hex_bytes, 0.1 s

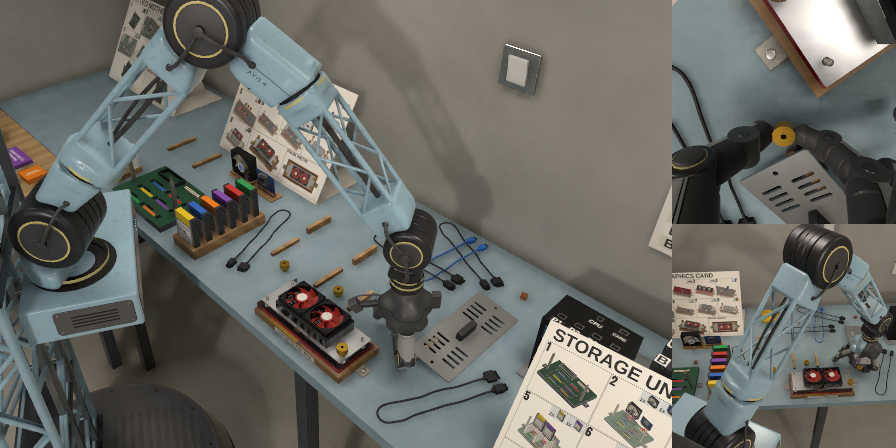R 127 948 833, 0 100 0, -7 0 100, 17, tips 0 -22 176, 30 106 171, 0 19 178, -30 106 171. Base. Camera 983, 0 61 79, 100 0 0

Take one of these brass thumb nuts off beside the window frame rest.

800800800800800800FC980080080080080D7F3800800800800800800800800800
